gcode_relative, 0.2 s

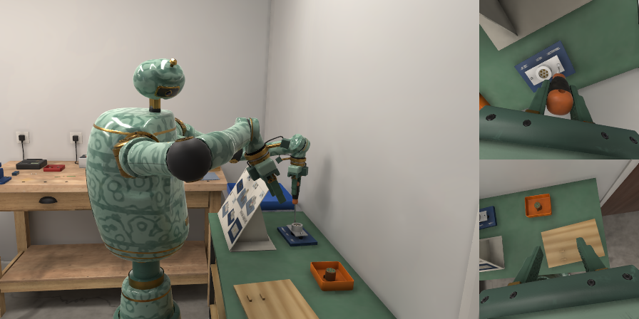R 438 -200 353, 46 12 -88, 25 -97 0, 59. L 568 364 199, 0 2 -100, 45 89 1, 32. Base. Camera 343 -1260 686, -2 98 -21, 100 2 4

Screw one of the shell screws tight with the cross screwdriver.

T2 G91 G1 X0.3 Y0.0 Z3.5 A0.0 B0.1 C-6.5 S0.0
